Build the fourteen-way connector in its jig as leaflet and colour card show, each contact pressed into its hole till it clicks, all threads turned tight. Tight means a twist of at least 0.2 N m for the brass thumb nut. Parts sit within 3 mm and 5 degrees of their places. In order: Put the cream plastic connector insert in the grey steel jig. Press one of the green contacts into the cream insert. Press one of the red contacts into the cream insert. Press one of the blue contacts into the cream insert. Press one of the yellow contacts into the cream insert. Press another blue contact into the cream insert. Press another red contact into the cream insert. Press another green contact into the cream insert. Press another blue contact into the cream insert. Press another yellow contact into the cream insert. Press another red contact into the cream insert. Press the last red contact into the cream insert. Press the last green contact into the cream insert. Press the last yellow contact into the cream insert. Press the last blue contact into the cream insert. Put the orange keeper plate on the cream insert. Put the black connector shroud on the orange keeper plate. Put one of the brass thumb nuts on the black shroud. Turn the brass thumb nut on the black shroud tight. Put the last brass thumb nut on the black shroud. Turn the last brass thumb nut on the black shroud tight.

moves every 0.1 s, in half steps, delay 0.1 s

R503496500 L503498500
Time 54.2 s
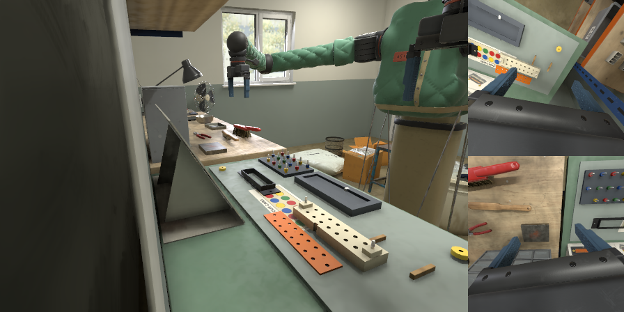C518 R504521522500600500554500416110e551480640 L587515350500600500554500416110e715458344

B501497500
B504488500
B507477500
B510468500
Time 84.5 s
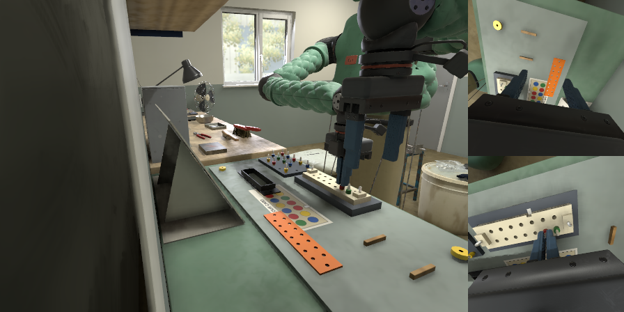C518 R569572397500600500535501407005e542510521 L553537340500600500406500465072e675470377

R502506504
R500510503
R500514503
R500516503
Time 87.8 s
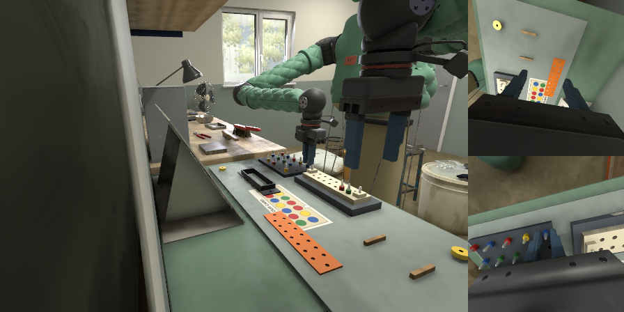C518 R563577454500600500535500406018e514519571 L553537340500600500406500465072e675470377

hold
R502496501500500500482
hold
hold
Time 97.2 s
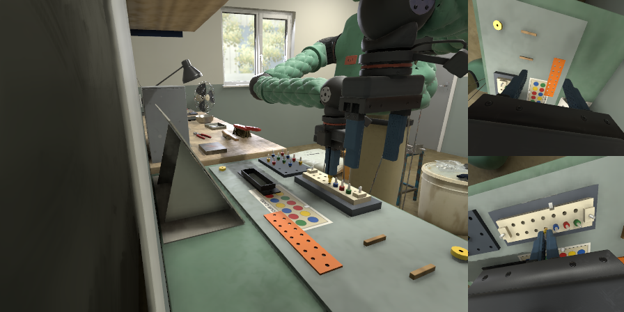C518 R566568408500600500536500407005e532509531 L553536340500600500406500465072e675470377

R502500504
R502502504
R502504504
R500506503
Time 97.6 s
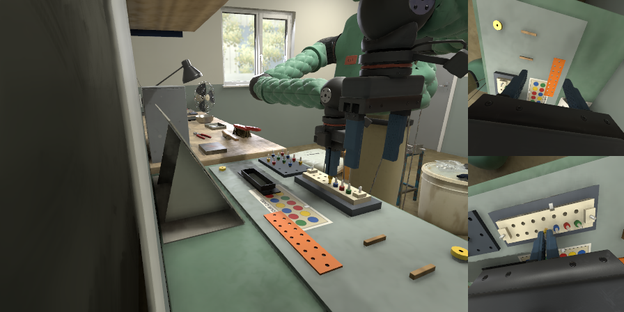C518 R566569408500600500536500407005e533510531 L553537340500600500406500465072e675470377

R500506503
R500506503
R500506503
R502506504
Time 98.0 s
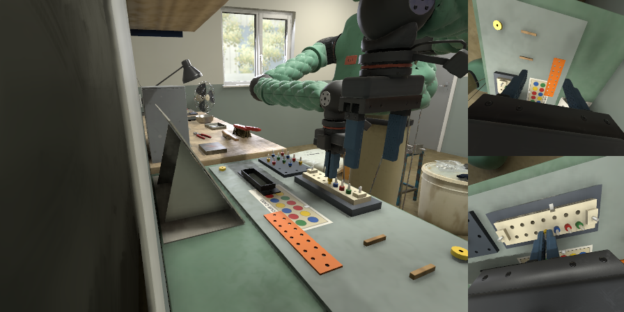C518 R566571408500600500536500407005e533511531 L553537340500600500406500465072e675470377

R502506504
R500506503
R500508503e518516486
R500512503
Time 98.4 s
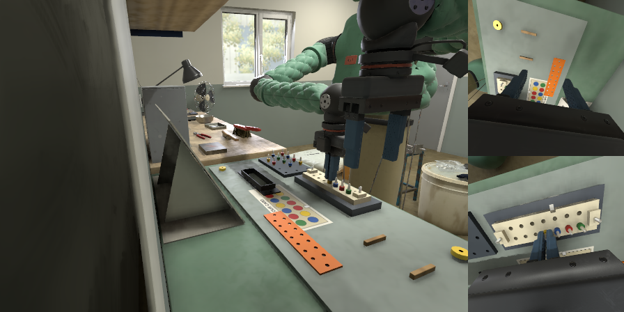C518 R566573408500600500536500407005e533512531 L553536340500600500406500465072e675470377

R500516503
hold
hold
hold
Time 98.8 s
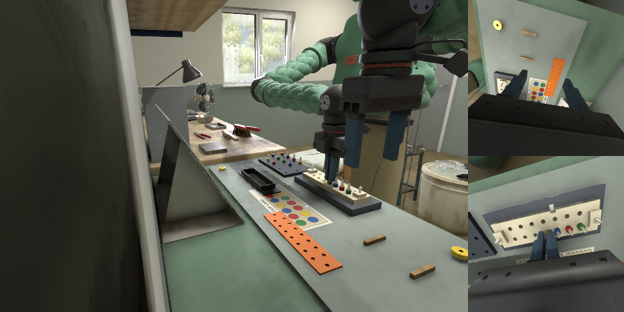C518 R566573408500600500535500407005e534512531 L553536340500600500406500465072e675470377

R502504504
R502496504500500500510
R502496504500500500508
hold
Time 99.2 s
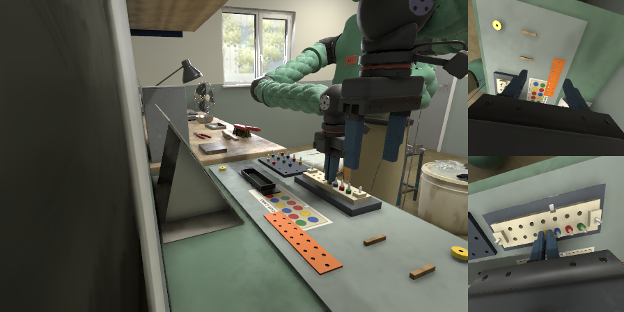C518 R566573408500600500535500406005e533512531 L553537340500600500406500465072e675470377

R502494504
R502492504
R500474503
R499458509500500500505
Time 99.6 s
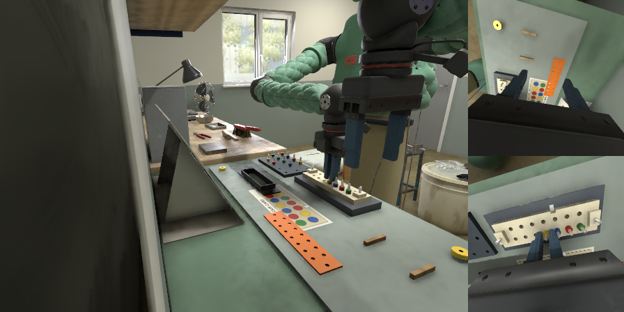C518 R566571408500600500536500407013e533511531 L553536340500600500406500465072e675470377

R489458539
R479468571
R469482594e456512567
R468492605
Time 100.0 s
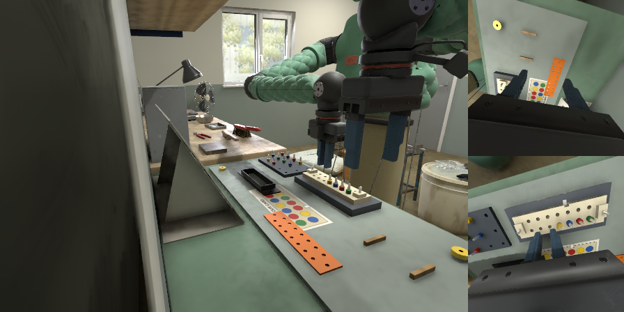C518 R563565418500600500536500407018e527509538 L553537340500600500406500465072e675470377

R469498608
R468498605
R468500605
R468500603e468514588
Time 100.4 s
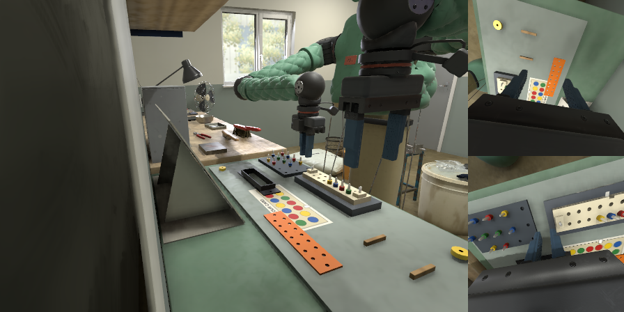C518 R555564444500600499535500407018e513511564 L553536340500600500406500465072e675470377

R473506592
R478518575
R487532545
R495544521
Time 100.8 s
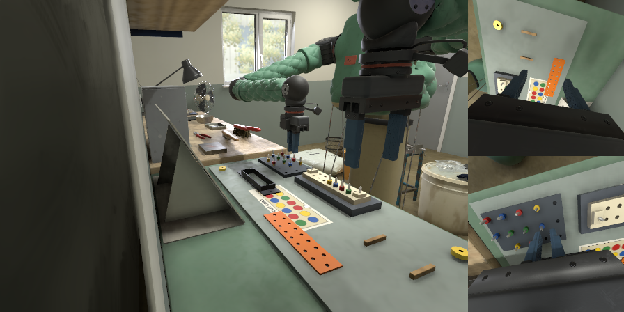C518 R549569459500600500536500407018e509513579 L553536340500600500406500465072e675470377

R500544507
R500538503
R500520503
hold
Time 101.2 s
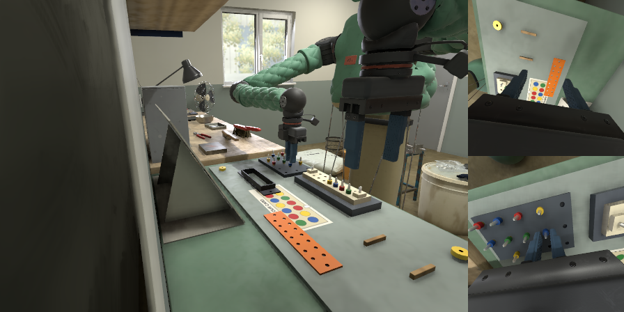C518 R549577460500600500535500406018e510517580 L553537340500600500406500465072e675470377

hold
hold
R500498503500500500482
R502498501
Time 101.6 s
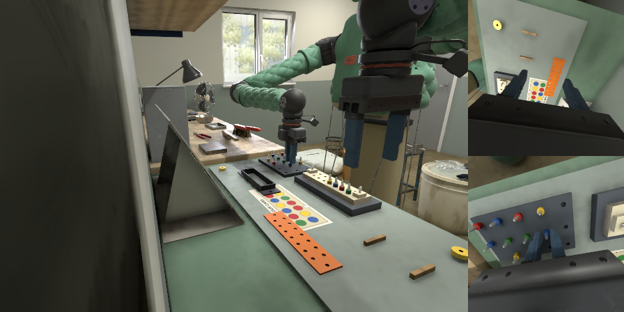C518 R549577460500600500535500406018e510517581 L553536340500600500406500465072e675470377

hold
hold
R500494503
R500480503
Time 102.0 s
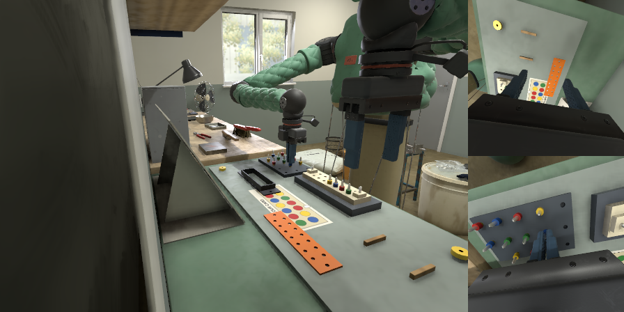C518 R549577460500600500535500407005e510517580 L553537340500600500406500465072e675470377

R500462503
R503440500
R506428492
R515436459
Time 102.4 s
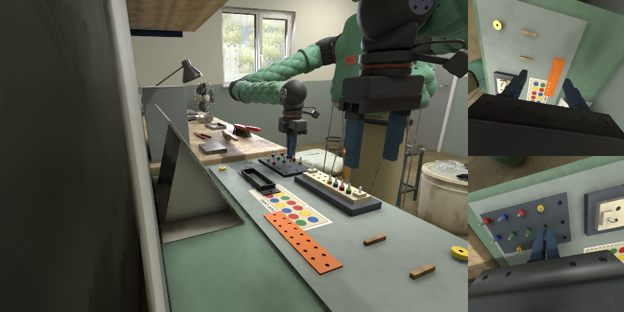C518 R550565459500600500535500406005e508511579 L553536340500600500406500465072e675470377

R524460426
R531478406
R530488403e544502398
R530492403
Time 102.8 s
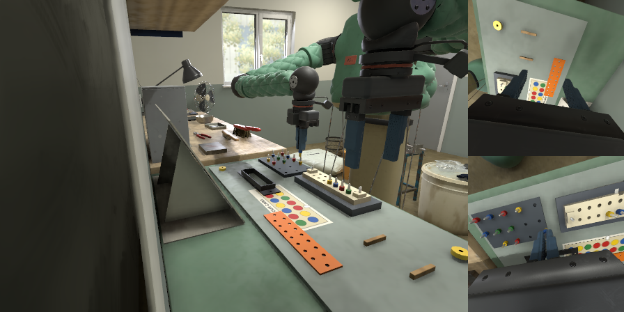C518 R555560440500600501536501407005e514508559 L553537340500600500406500465072e675470377

R532494405
R531494409
R529498415
R520512438
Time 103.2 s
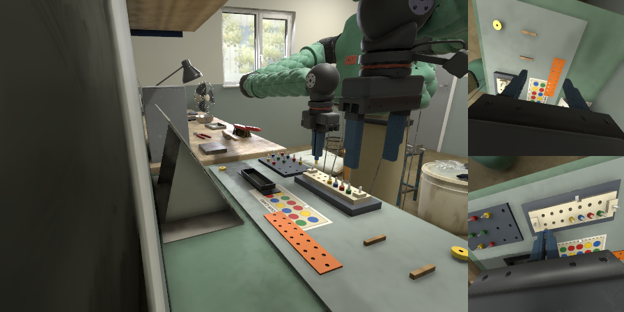C518 R562560419501600501536501407005e525506540 L553536340500600500406500465072e675470377

R510528463
R504536484
R501534498
R499520504
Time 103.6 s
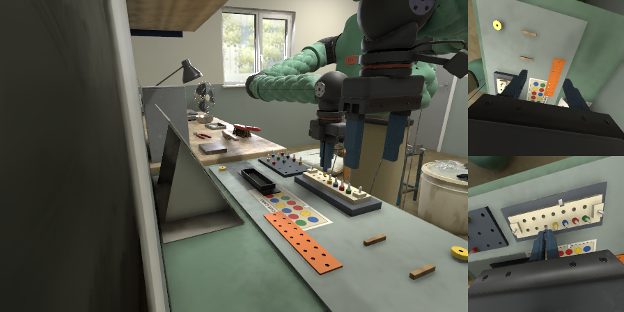C518 R563567413500600500535500407005e529509536 L553537340500600500406500465072e675470377

hold
R503496502
hold
hold
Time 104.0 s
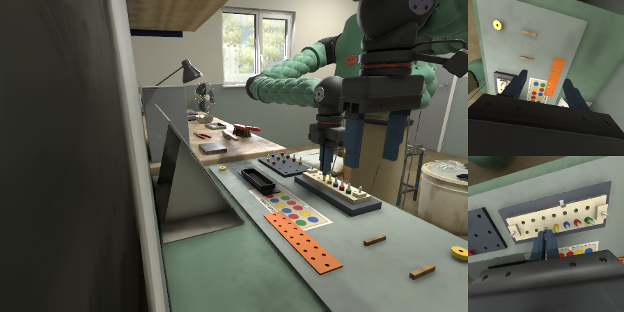C518 R564568413500600500536500407005e529509536 L553536340500600500406500465072e675470377

hold
R499496504
hold
R499496504
hold
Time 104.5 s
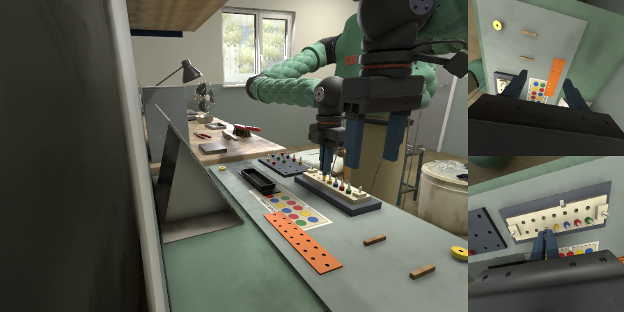C518 R563568414500600500535500407005e529509536 L553537340500600500406500465072e675470377

hold
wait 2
R502498501
R502502501e515516489
R502504504e515518489
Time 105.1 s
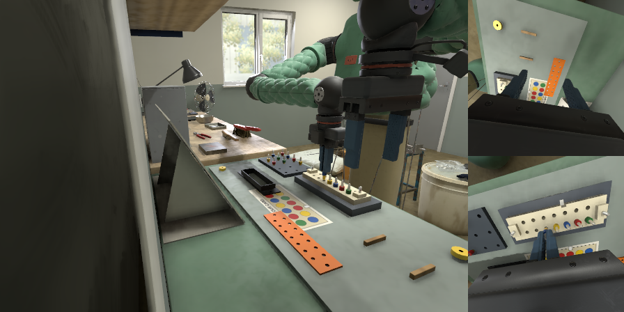C518 R563569413500600500536500407005e529510536 L553537340500600500406500465072e675470377

R502506504e513510489
R500506503
R500506503
R500506503
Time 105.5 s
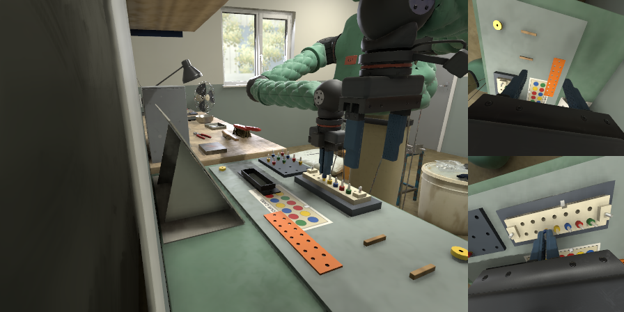C518 R563571413500600500536500407005e529511536 L553536340500600500406500465072e675470377

R500506503
R500506503
R500506503
R502506504
